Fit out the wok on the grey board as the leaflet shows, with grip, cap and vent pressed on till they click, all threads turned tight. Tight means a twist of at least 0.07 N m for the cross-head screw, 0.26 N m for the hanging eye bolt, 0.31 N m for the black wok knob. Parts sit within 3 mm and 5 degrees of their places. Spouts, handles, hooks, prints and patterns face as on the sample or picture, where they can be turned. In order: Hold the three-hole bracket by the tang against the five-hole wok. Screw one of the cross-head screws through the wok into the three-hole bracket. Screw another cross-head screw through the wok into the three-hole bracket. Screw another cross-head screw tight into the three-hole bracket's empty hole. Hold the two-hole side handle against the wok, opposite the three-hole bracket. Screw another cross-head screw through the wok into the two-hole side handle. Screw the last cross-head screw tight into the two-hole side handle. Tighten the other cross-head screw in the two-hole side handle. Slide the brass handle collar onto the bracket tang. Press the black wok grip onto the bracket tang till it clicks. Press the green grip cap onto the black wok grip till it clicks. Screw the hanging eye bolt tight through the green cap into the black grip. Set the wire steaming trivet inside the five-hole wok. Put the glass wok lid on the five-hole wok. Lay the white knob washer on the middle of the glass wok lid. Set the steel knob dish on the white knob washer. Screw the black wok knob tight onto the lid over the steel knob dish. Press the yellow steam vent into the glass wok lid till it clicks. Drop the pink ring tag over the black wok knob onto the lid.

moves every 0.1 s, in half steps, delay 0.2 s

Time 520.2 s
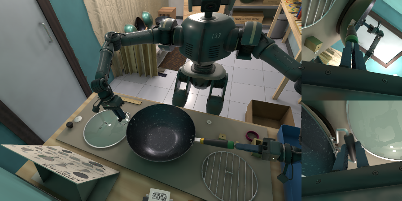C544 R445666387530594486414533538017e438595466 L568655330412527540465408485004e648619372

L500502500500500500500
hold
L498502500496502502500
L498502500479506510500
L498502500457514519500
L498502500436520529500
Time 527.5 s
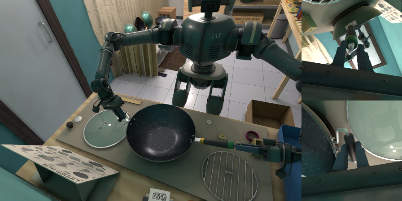C544 R445666387530594486414533538017e438595466 L568655330412527539454434441023e649617372

L500500500500500500497
hold
L500500498500500500497
hold
L500502500500500500497
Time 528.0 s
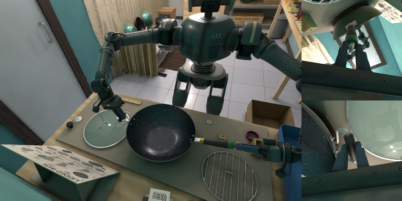C544 R445666387530594486414533538017e438595466 L568655330412527539454434441017e649617372

hold
L500500500500500500497
hold
L498500500500500500497
hold
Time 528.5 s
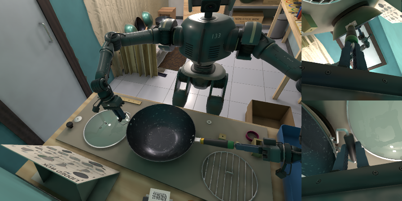C544 R445666387530594486414533538017e438595466 L568655330412527539454434441008e649617372

hold
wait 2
L498500498500500500507
L498500498494502503500
L500502500481506510500
L500502500472510513500
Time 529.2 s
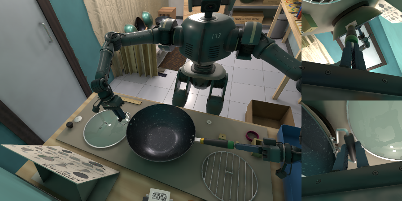C544 R445666387530594486414533538017e438595466 L568655330412527540453434442004e649617372

L500502500468510514500e500500500
L498500500475508511500
L498500500487504507500
L498502500494502503500
L498500500496502502507
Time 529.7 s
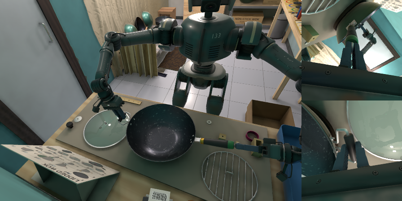C544 R445666387530594486414533538017e438595466 L568655330412527540457419460005e649617372

hold
hold
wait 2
R502506498502500500517 L498502500498500502529
hold
hold
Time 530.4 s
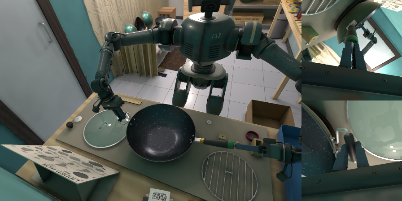C544 R445666387530594486414533538017e438595466 L568655330412527540457419460005e648617372

hold
L502500500
hold
hold
hold
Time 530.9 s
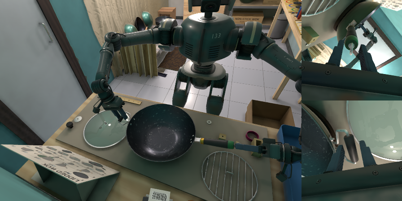C544 R445667386530594487414533538034e438595465 L568655330412527540458418461034e649617372

R498492502 L502500498491504505500
R491478505 L504498498474508513500
R489466505 L511496495462512518500
R487462505 L521492490457514519500
R491470505 L532492482458514515500
L537492476461512507500
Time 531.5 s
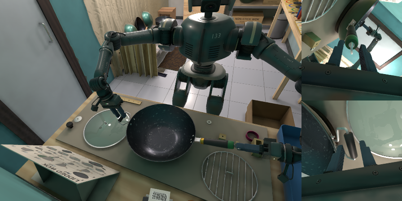C544 R444663387530594487414533538034e438593467 L569654329412526540463410477034e649618372

R498496500 L527496475453516505500
L503504476439522503500
L480512480427530504500
L474516483423534503500
L474516485425538503500e479482489
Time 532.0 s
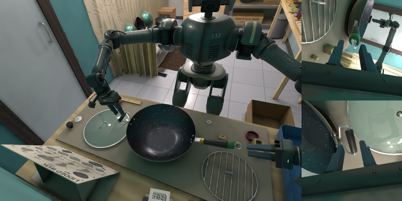C544 R443659388530595487414533538034e438592468 L576653324416537539470408524034e647617371

L474516485427542502500
L474514483430544500500
L474514485434548500500
L474516485436552498500
L474516483438556497500
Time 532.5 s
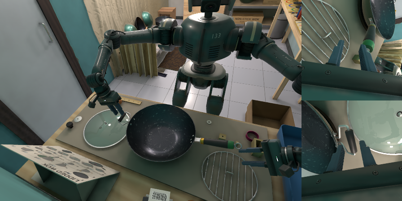C544 R443659388530595487414533538034e438592468 L569658319428561533492446584034e641613368

L478524483444552495500
L481540488456544497500
L489548493472530499500
L494542497488512499500
L498528498
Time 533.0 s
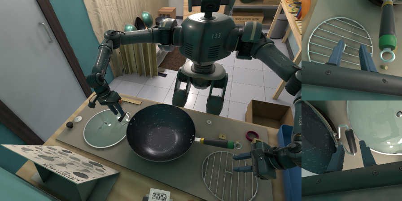C544 R443659388530595487414533538034e438592468 L562664315444579525535495594034e631612366

L500512500500500500500
hold
hold
hold
hold
L500508498500500500497
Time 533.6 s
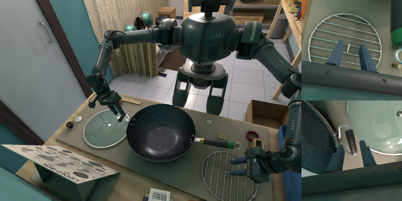C544 R443659388530594487414533538034e438592468 L561670315446580524540500592034e629614366

L500518496
L501526494500500502497
L501530494
L500534496500500500497
L500534500
L498528500500500500497
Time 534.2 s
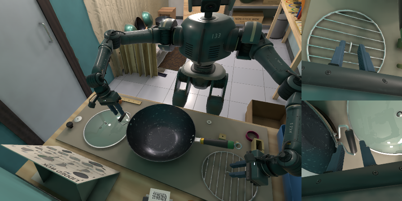C544 R443659388530595487414533538034e438592468 L562675314445580524540500592028e627617366

L500522500
L500512500500500500496
hold
hold
hold
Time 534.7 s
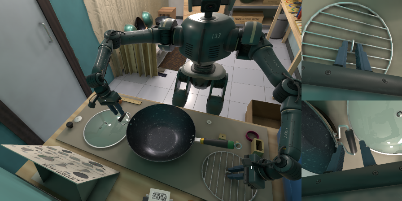C544 R443659388530595487414533538034e438592468 L562682314445580525540500592018e624620366

hold
L500500500500500500482
hold
hold
hold
hold
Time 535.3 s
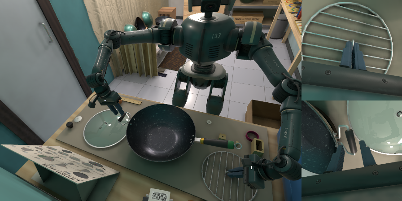C544 R443659388530594487414533538034e438592468 L561682314445580525540500591003e624620366

hold
L500490498
R500498500 L500478498
R500494500 L498462496496500502500
R500492500 L495454489491500505500
R500492500 L487452470479500512500
R500492500 L477454453466500518500
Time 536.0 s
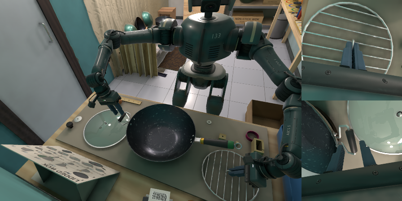C544 R443658388530594487414533538034e438592468 L561676313445580523540502591003e625618366

R500492502 L476452445459500519500
R500492502 L478448449462500516500e516482500
R500492500 L486444466475500509500e512478499
R500492498 L492444485487500505500e512472499
R500492500 L498444496e510476499
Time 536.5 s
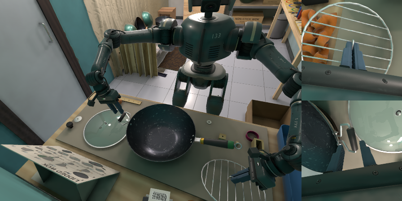C544 R443656388530595487414533538034e438591468 L556663301434575499538534586003e631614366

R500492500 L500444498e504478498
R500492500 L500444500e500474496
R500492500 L498446500
R500492500 L500444500
R500492500 L500444500
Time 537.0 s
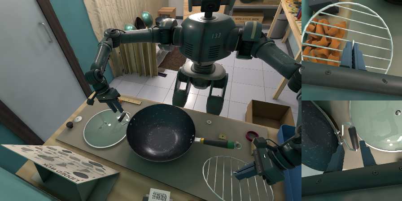C544 R443654388530595487414533538034e438591468 L556649300433574497538537585003e632607365

R500492500 L500446500
R500492500 L500450500
R500494500 L500458500
R500496502 L500470500
L500482500
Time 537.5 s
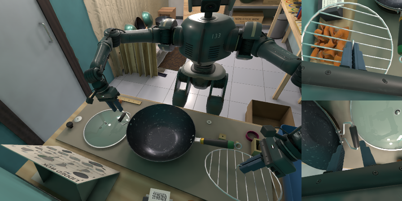C544 R443652388530595487414533538034e438590468 L556635300433574497538537585003e632601365

hold
hold
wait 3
B500497500
B500492500
R500500500 B500485500
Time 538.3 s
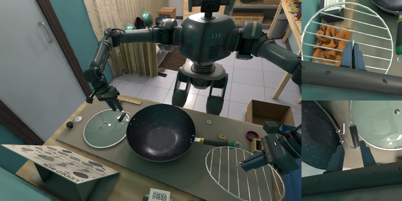C544 R443652388530595487414533538034e438590469 L556632300433574497538537585003e632599365

B500479500
B501474500
B501470501
B501467501
B500465500
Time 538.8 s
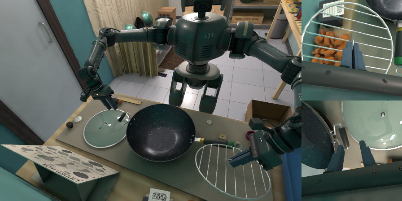C544 R434652392530595487414533538034e430590472 L546632304433574497538537585003e624599369

B500464500
B501464500
B501466500
B501469500
B500472500
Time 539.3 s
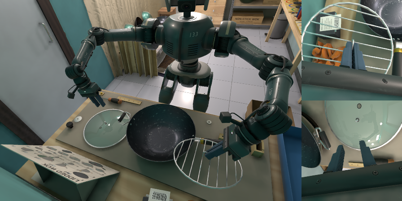C544 R416652399530594487414533538034e413590479 L529632312433574497538537585003e607599376

B500476500
B500481500
B500488500
B500494500
hold
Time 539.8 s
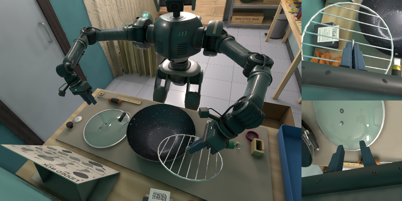C544 R404652404530594487414533538034e400590485 L517632317433574497538537585003e594599382

hold
hold
hold
L498500504
L489508521504500498500
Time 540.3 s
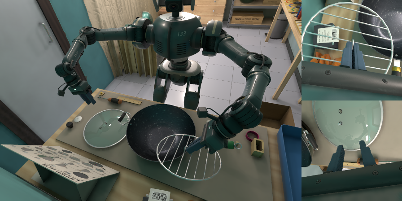C544 R404652404530595487414533538034e399590485 L517632317433574497538537585003e593599382

L479520540508500497500
L468530563515500496500
L460538580519500492500
L453542591521500492500
L451542595521500492500
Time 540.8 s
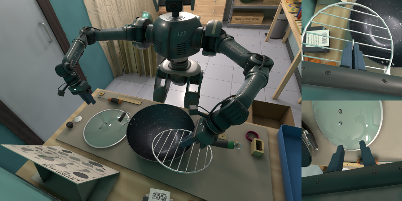C544 R404652404530595487414533538034e399590485 L511637327435576503538529588003e595601383

L453544595521500490500
L453544595519502490500
L453546591519502490500
L458552584517500490500e476510495
L469562561513500493500e476514495
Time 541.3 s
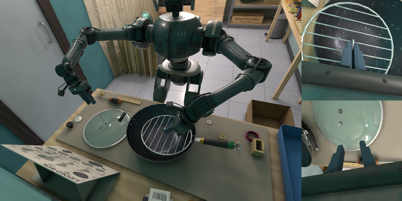C544 R404652404530595487414533538034e399590485 L498648352442579518540509591003e595604383

L481568538508500497500
L494566515
L500556504
L502544500
L500532500
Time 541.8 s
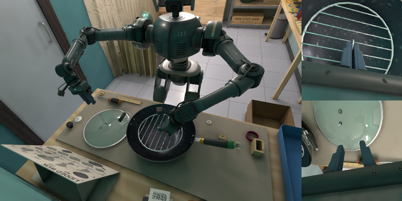C544 R404652404530595487414533538034e399590485 L492665364445580525540499591003e590609382

L500518498
hold
hold
hold
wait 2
L498498502
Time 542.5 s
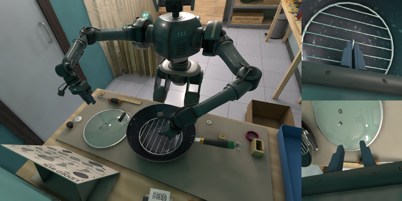C544 R404652404530595487414533538034e399590485 L492671364445580524540500592003e589613382

hold
hold
L500498500
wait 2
L502502500
L504508502
L504514502
L504516502502502498500
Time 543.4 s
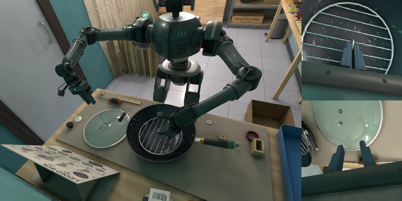C544 R404652404530595487414533538034e399590485 L492671364445580524540500592003e589613382

L502516502
L500516502500500500500
L500514500
L502510498
hold
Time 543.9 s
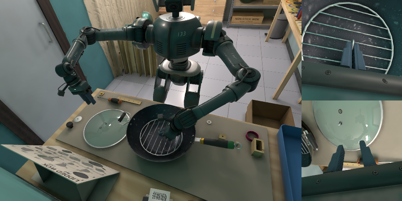C544 R404652404530595487414533538034e399590485 L493675365446580525541499591003e589615382

hold
hold
R500500500500500500496 L498502500502500498516
hold
R500500500500500500496 L500502500
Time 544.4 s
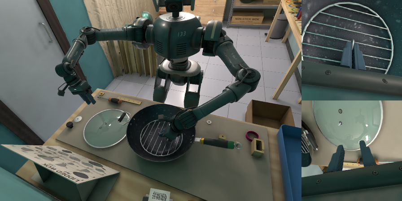C544 R404652404530595487414533538034e399590485 L493677364446580525541499591004e589615382

R500500500500500500496
R500500500500500500496
R500500500500500500496
R500500500500500500497
hold
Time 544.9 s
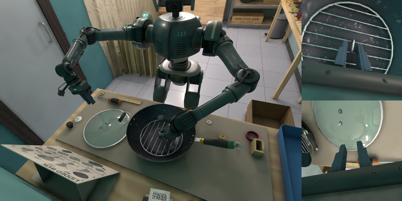C544 R404652404530594487414533538022e399590485 L493677364446580526541498591019e588615382

R500500498502502500500 L500498500
R505500495506516501500 L500486500
R513502489514534504500 L500472500
R520502482520554504500 L500464500
R525502475523570507500 L498466500
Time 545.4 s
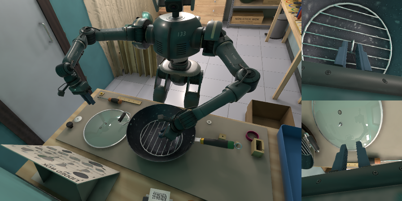C544 R404652404529595488417531546020e399590485 L493675364446580526541498591019e589615382

R527502473523580507500e519472462 L498480500
R527502473523584509500e523468458
R527502473521584511500e527470455
R529504473519586512500
R529504473515586512500e525490457
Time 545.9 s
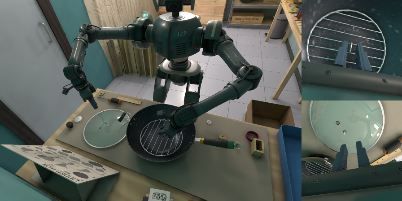C544 R411652397515599493464512593020e403584476 L493669364446580526541498591019e589612382

R527506473513584512500
R523524479509570511500
R516540484507552509500e516514470
R509542491504530504500e502530482
R502532496 L500500500
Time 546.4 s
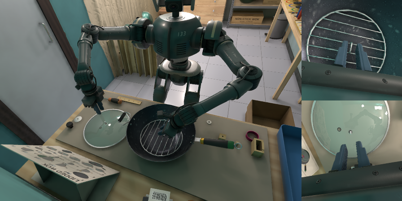C544 R418656391501600499533500595020e411580464 L493669364446580526541498591019e589612382

R500518500
hold
hold
hold
R496508502
R494518501
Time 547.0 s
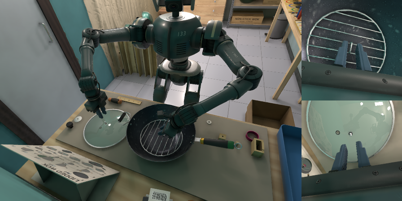C544 R419662390500600500541500591020e411585461 L493669364446580526541498591019e589612382

R492530501
R494534499498498502500
R496538500
R498538500500500500500
R500538500
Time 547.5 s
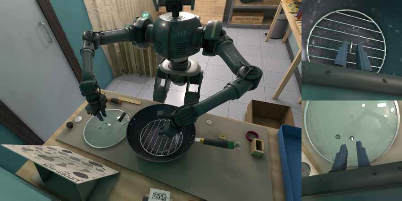C544 R417668390499600499540501592020e410588461 L493669364446580526541498591019e589612382

R500536500
R500530500
R500522498
R500514500
hold
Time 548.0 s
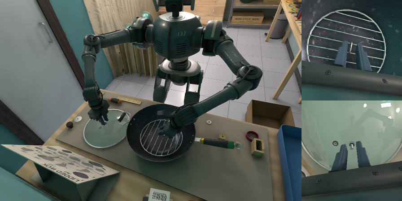C544 R417677390500600500540500592020e411593459 L493669364446580526541498591019e589612382

hold
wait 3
R502498498
hold
hold
hold
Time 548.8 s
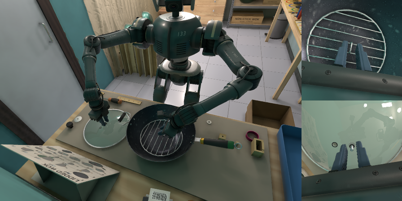C544 R417678390500600500540500592020e411594459 L493669364446580526541498591019e589612382

R500500500500500500479
hold
hold
hold
hold
hold
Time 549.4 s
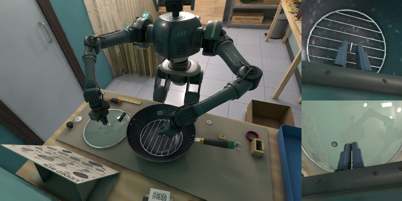C544 R417678390500600500540500592005e411594459 L493669364446580526541498591019e589612382

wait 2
R500488500 L519492506496500496500
R498476502 L543484513493500489500
R485464508 L570474520490498483500
R468460516 L586470526491500477500
R445466524 L595466529489500475500
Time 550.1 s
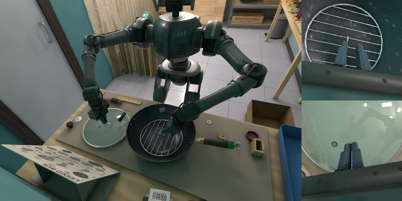C544 R417675390500600500540500592004e410592459 L499667366451584523541499591019e593609382

R436470527e482486534 L597464532489500473500e562452523
R451460522e487480529 L599464532489500473500e559454527
R475440511e493474521 L599462530487500472500
R491432505e498472514 L601464530487500472500
R498432502e503470510 L599464530489502473500
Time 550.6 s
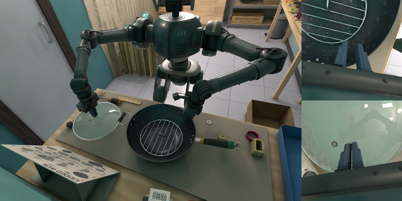C544 R404665396500600500540500592004e406588467 L524658374471595513540500592019e610598388

R500432500500504500500 L597462530489502473500
R504432498500508500500 L593464529489500475500
R521436492500518500500 L576470523492500479500
R542448485500526500500 L556478517496500483500
R563468479500530500500 L531488510497500490500
